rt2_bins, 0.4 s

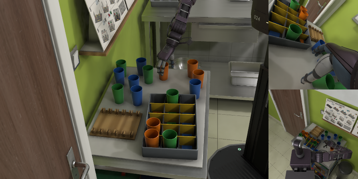R 420 -256 129, 1 0 -100, 94 34 1, 73, tips 13 -3 105, 20 83 106, 6 82 106, -8 34 55, -18 33 50. Base. Camera 1060 858 934, -31 -75 -58, -90 43 -7

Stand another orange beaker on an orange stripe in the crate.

0 106 70 122 127 129 155 23 128 128 128 128 128 128 128 128 128 128 128 128 128 128 128 128 128 128
